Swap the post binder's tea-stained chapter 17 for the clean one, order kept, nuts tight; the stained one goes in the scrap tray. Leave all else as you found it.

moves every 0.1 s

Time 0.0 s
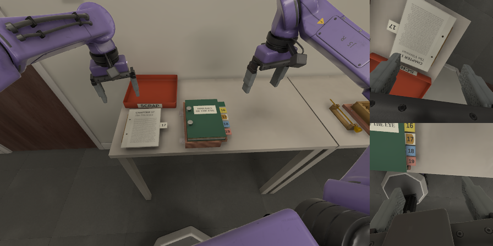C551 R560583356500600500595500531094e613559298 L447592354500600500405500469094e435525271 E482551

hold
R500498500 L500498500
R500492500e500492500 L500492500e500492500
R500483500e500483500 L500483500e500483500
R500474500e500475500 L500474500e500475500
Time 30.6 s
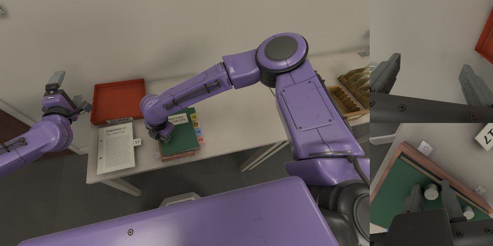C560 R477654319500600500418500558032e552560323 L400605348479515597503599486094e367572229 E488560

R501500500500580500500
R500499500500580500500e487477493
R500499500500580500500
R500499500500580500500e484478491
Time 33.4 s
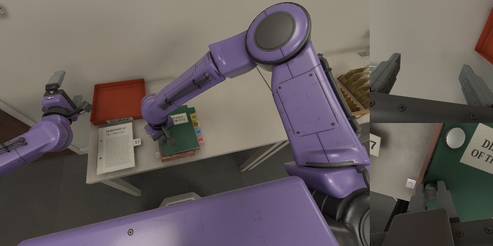C560 R478654319500600500563500577021e541543316 L400605348479515597503599485094e366572229 E488560

R500501500500421500500
R500501500500420500500e520528513
R500501500500420500500
R500501500500420500500e518528510
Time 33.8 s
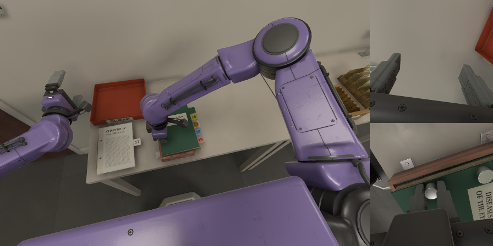C560 R478654319500600500480500598021e547551321 L400605348479515597503599486094e367572229 E488560

R500501500500420500500
R500501499500420500500e513524506
R500501499500420500500
R500501499500421500500e510523504
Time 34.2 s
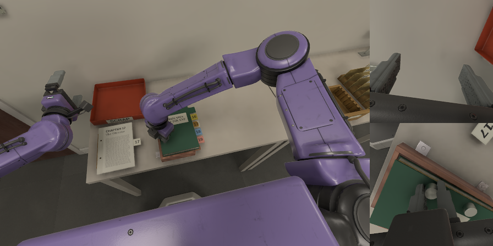C560 R478653319500600500411500546021e552559323 L400605348479515597503599485094e367572229 E488560

R500501499500421500500
R500501499500421500500e509523503
R500501499500420500500
R500501499500420500500e509523502
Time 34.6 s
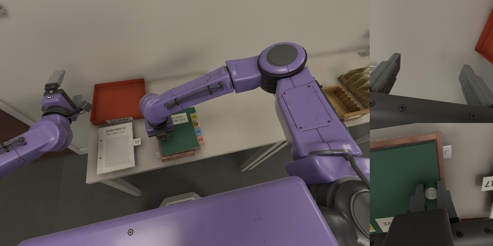C560 R477653319500600500408500461021e555565324 L400605348479515597503599486094e367572229 E488560

R500501499500420500500
R501501499500420500500e507523500
R501501499500424500500 Le500500501
R501501499500445500500
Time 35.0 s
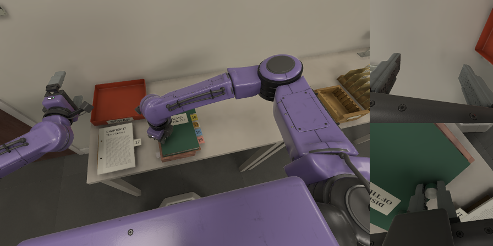C560 R477654319500600500461500408021e557573324 L400606348479515597503599486094e367572229 E488560

R501501499500469500500
hold
hold
hold
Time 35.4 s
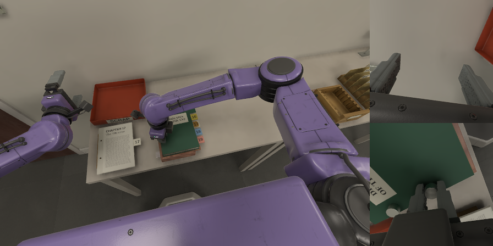C560 R477653319500600500487500401021e558574324 L400605348479515597503599486094e367572229 E488560

hold
R501501500500500500512
hold
hold
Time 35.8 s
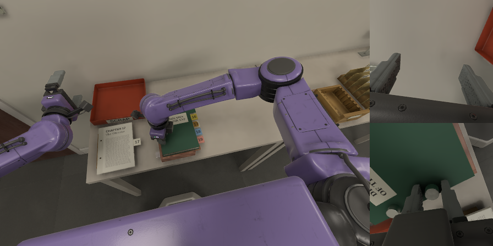C560 R478654319500600500488500401033e558575324 L400605348479515597503599486094e367572229 E488560

R500500499
R500500499500514500500
R500500499500537500500
R500500500500560500500e494483501
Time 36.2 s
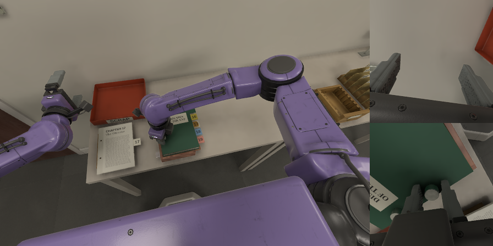C560 R478654319500600500467500405033e558573324 L400605348479515597503599486094e367572229 E488560

R499500500500573500500
R499500500499578500500e494484500
R500500500499579500500 Le500500500
R500499500500580500500
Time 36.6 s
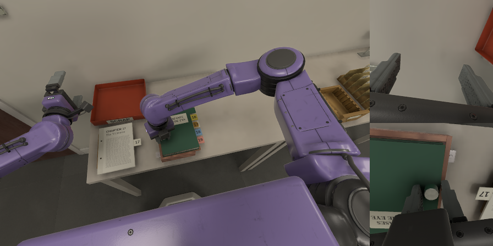C560 R477654319500600500412500453033e556568324 L400606348479515597503599486094e367572229 E488560

R501500500500580500500
R500499500500580500500e488476497
R500499500500580500500e490479497
R500500500500580500500
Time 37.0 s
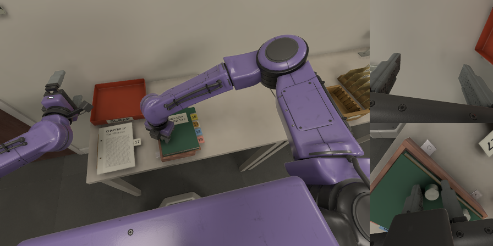C560 R478654319500600500412500548033e553561323 L400605348479515597503599486094e367572229 E488560

R500500500500580500500
R500500500500580500500e487478494
R500499500499580500500
R500499500499580500500
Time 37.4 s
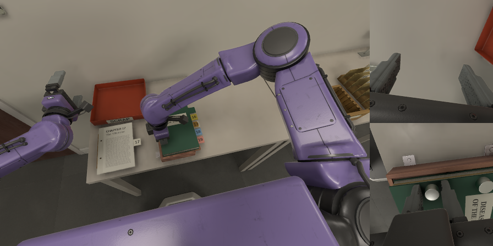C560 R477654319500600500482500598033e548554321 L400605348479515597503599485094e367572229 E488560

R500499500500580500500e483476490
R500500500500579500500
R500500500500579500500
R500500500500579500500e479476485
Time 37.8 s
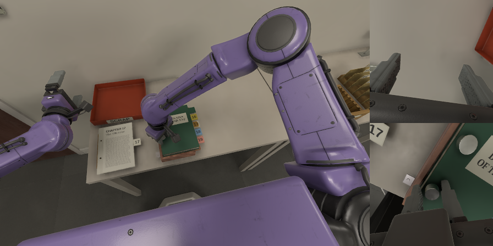C560 R477654319500600500565500576033e542546318 L400605348479515597503599486094e367572229 E488560

R500499500500580500500
R500499500500580500500e478478482
R500499500500580500500
R500500500500580500500
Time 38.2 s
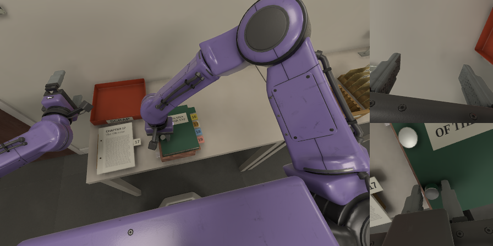C560 R478654319500600500600500498033e535538312 L400605348479515597503599486094e367572229 E488560

R500500500500580500500e474481477
R500500500500566501500
R500500500500542501500
R500500500500520500468
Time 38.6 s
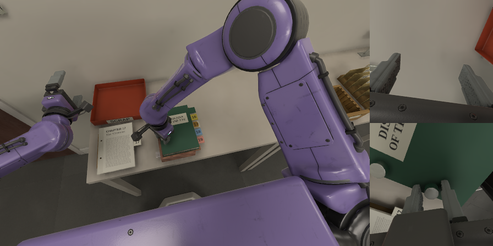C560 R478654319500600500576500435033e528533305 L400606348479515597503599486094e367572229 E488560

R500500500500506500500
hold
hold
R501500500500486500500
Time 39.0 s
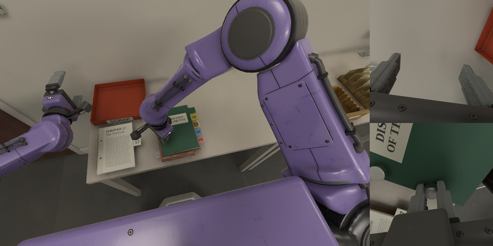C560 R477654319500600500574500433020e527533305 L400606348479515597503599486094e367572229 E488560

R501500500500463500500
R501500500500440500500e521514519
R501500500500427500500
R500500500500422500500e527522524
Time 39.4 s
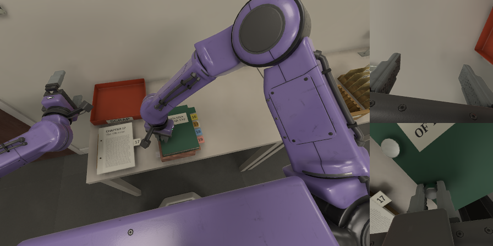C560 R478654319500600500599500489020e532535309 L400605348479515597503599485094e367572229 E488560

R500500501500421500500
R500500501500421500500e527526522
R500500500500421500500
R500500500500420500500e524527517
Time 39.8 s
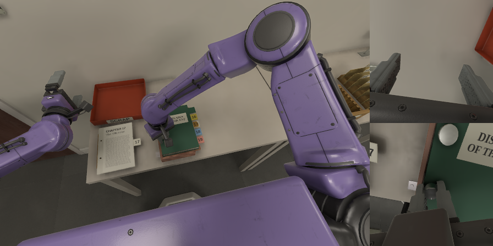C560 R478654319500600500572500570020e540543316 L400605348479515597503599485094e367572229 E488560

R500500500500420500500
R500500500500420500500e520527513
R500500500500421500500
R500500500500421500500e518527510
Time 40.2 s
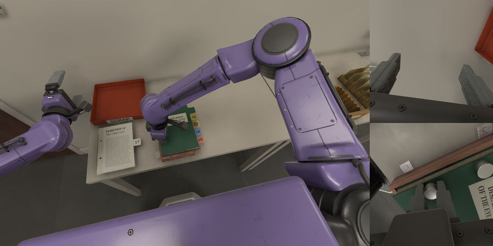C560 R478654319500600500491500600020e547551320 L400605348479515597503599485094e367572229 E488560

R500500500500420500500
R500500499500420500500e515526507
R500500499500420500500
R500500499500420500500
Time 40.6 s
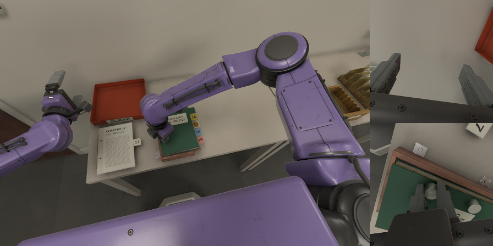C560 R478654319500600500424500565020e551559323 L400605348479515597503599485094e367572229 E488560

R500500499500420500500e509520503
R500500499500420500500
R500500499500420500500e509522502
R500500500500420500500 Le500499500
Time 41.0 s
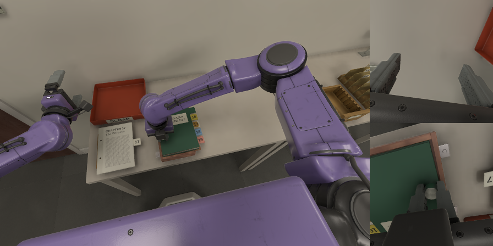C560 R477653319500600500404500471020e554564324 L400605348479515597503599485094e367572229 E488560

R501500500500421500500e509521502
R501500500500421500500
R501501500500420500500e508520500
R501501500500433500500
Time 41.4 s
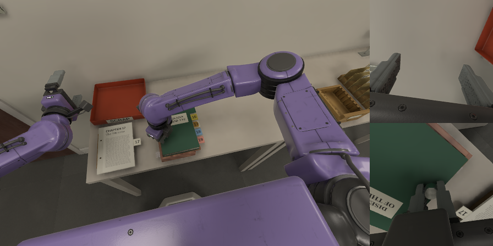C560 R477654319500600500461500408020e557571324 L400605348479515597503599486094e367572229 E488560

R501501500500457500500
R501501500500480500500
hold
hold
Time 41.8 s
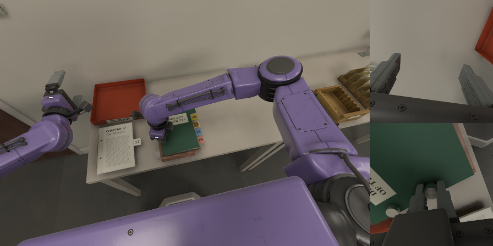C560 R477654319500600500488500401020e558574324 L400605348479515597503599486094e367572229 E488560

hold
R501501500500500500513
hold
R501500500
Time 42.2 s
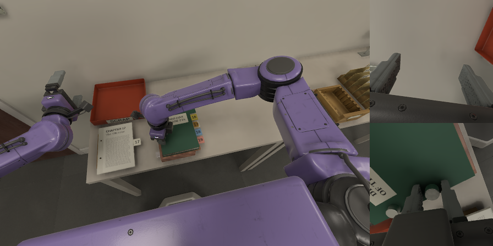C560 R477654319500600500488500401033e558574324 L400605348479515597503599485094e367572229 E488560

hold
R500499500500505500500
R500500500500525500500e499497500
R500500500500549500500
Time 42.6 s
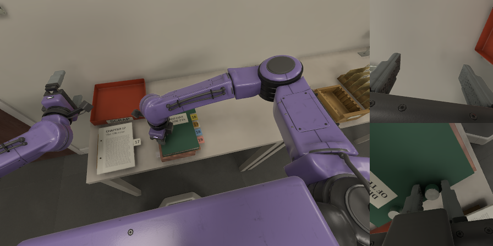C560 R478654319500600500476500403033e558574324 L400605348479515597503599486094e367572229 E488560

R500500500500568500500e495486501
R500500500500577500500
R500500500500579500500e495484500
R500499500500580500500 Le500500500
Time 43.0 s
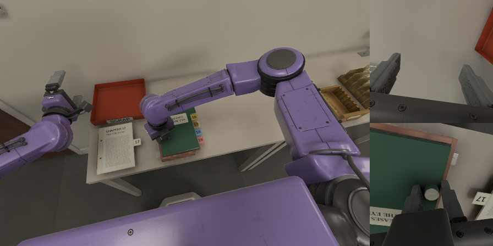C560 R477654319500600500418500443033e556569324 L400605348479515597503599486094e367572229 E488560

R500499500500580500500
R500500500500580500500
R500499500500580500500e490477497
R500500500500580500500
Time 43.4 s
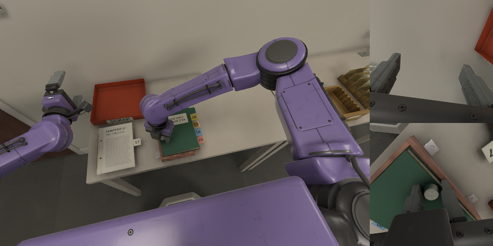C560 R477654319500600500408500539033e553562323 L400605348479515597503599485094e367572229 E488560

R500500500500579500500e489480496
R500500500500579500500
R500499500500580500500e487478494
R500500500499580500500
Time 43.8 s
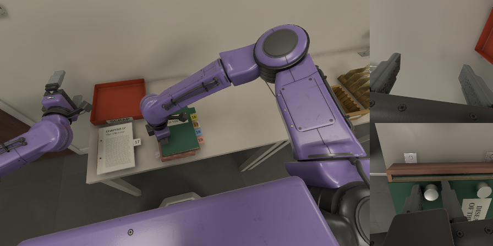C560 R477654319500600500471500596033e549555322 L400605348479515597503599486094e367572229 E488560

R500500500500580500500e486478492
R500500500500580500500
R500499500500580500500
R500499500500580500500e480474486
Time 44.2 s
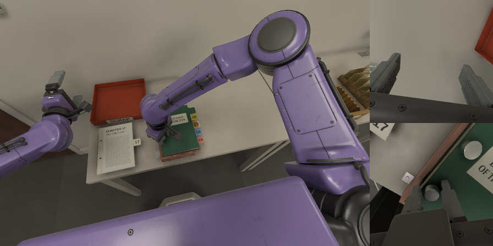C560 R477654319500600500556500583033e543547319 L400605348479515597503599485094e367572229 E488560

R500499500500579500500
R500500500500579500500e479478484
R500500500500579501500
R500500500500580501500
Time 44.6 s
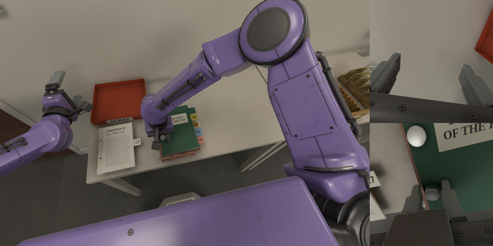C560 R477654319500600500598500520033e536540313 L400605348479515597503599486094e367572229 E488560

R500499500500580500500e475479477
R500499500500576500500
R500499500500555500500
R500500500500531500468
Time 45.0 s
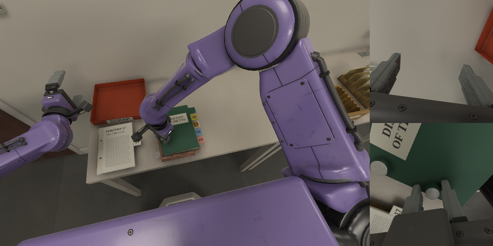C560 R478654319500600500578500437033e528533306 L400605348479515597503599486094e367572229 E488560

hold
hold
hold
R500500501500495500500
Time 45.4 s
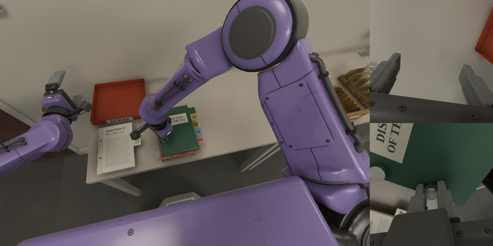C560 R477654319500600500574500433020e527533305 L400605348479515597503599486094e367572229 E488560

R500500501500475500500
R500500501500451500500e519511518
R500500500500432500500
R501500500500424500500e529521525
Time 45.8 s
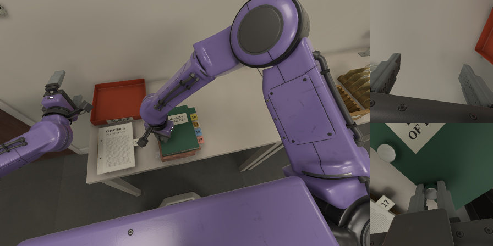C560 R477654319500600500595500468020e531536309 L400605348479515597503599486094e367572229 E488560

R501500500500421500500
R501500500500421500500
R500500500500420500500e525526519
R500500500500421500500
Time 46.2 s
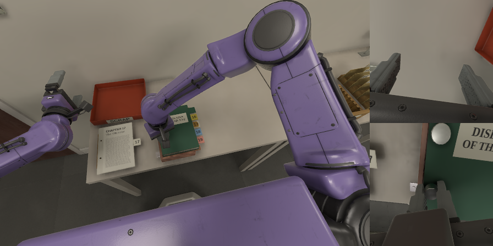C560 R478654319500600500579500562020e540542316 L400605348479515597503599485094e367572229 E488560

R500500500500421500500e523528516
R500500500500421500500
R500500500500420500500e519527512
R500500500500420500500
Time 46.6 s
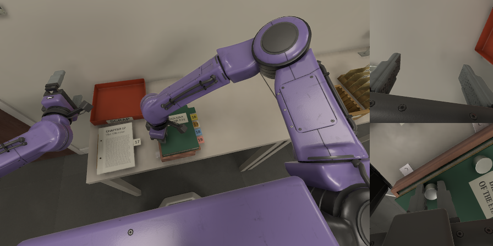C560 R478654319500600500514500599020e546551320 L400605348479515597503599486094e367572229 E488560

R500500500500420500500e515525508
R500500500500420500500
R500500500500420500500e514525506
R500501499500420500500
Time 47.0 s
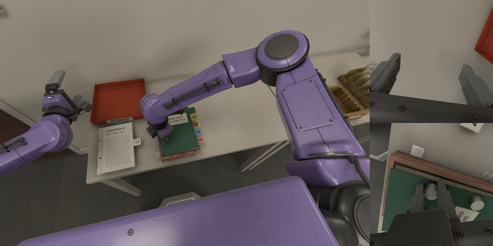C560 R478654319500600500424500565020e551558323 L400605348479515597503599486094e367572229 E488560

R500501499500421500500e512523504
R500501499500421500500
R500501499500420500500e509521502
R501501499500420500500e510522502
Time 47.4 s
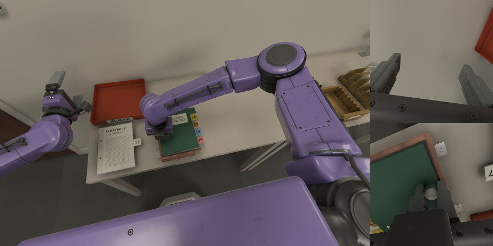C560 R477654319500600500402500482020e554565324 L400605348479515597503599485094e367572229 E488560

R501501499500420500500
R501501500500420500500e508519501
R501501500500420500500 Le500501500
R501501500500424500500e508518500
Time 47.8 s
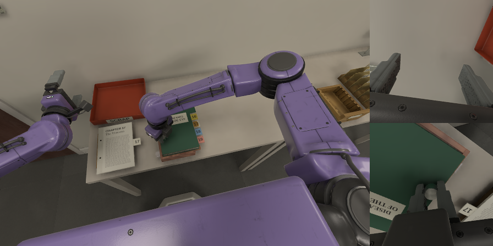C560 R477653319500600500452500412020e557571324 L400605348479515597503599486094e367572229 E488560

R501500500500445500500 Le500497500
R501499500500469500500
R501496500
R500493500
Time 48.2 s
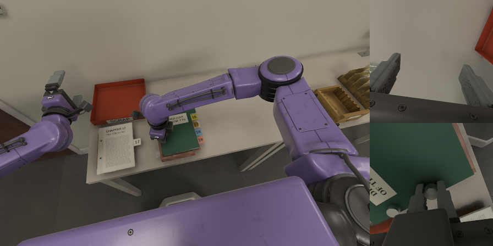C560 R478653319500600500487500401020e558574324 L400605348479515597503599486094e367572229 E488560

R500490500e501498500
R500490500
R500493500
R500496499
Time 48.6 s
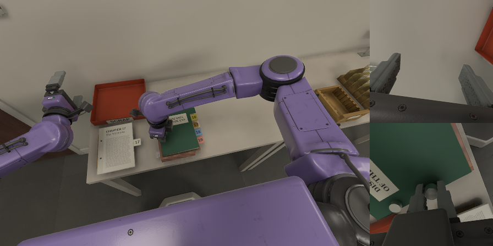C560 R477651319500600500487500401020e558574324 L400606348479515597503599486094e367572229 E488560

hold
hold
hold
R504497503500504500500
R508495507500510500500
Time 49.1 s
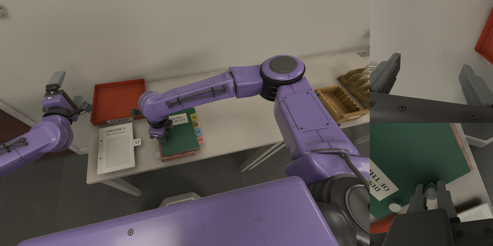C560 R478651319500600500487500401020e558573324 L400606348479515597503599485094e367572229 E488560

R517492516500520500500
R525490525500529500500
R536492538500537500500e534490498
R545495549500541500500 Le500502500
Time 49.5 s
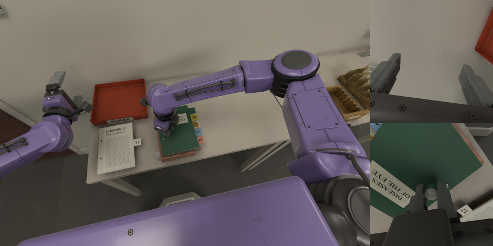C560 R483648324500600500466500406020e565569324 L400606348479515597503599486094e367572229 E488560

R551499556500544500500
R554501560500545500500
R554500561500545499500
R554501562500545499500
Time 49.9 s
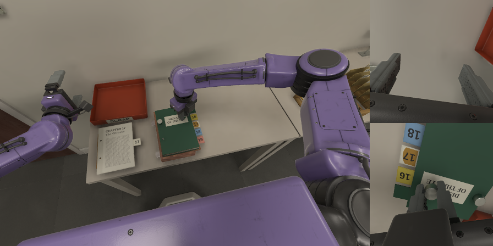C560 R501647344500600500421500438020e578567322 L400605348479515597503599485094e366572229 E488560

R553501561500544499500
R553501560500544500500e518499494
R552503559501544500500e514503495
R551507557501544500500e507506498
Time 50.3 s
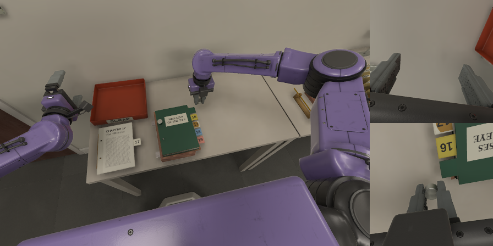C560 R515647362500600499403500477020e584567320 L400605348479515597503599486094e367572229 E488560

R544518550501545499500e499511501
R535529541500545499500
R523542530500545500500
R515550521501544500500
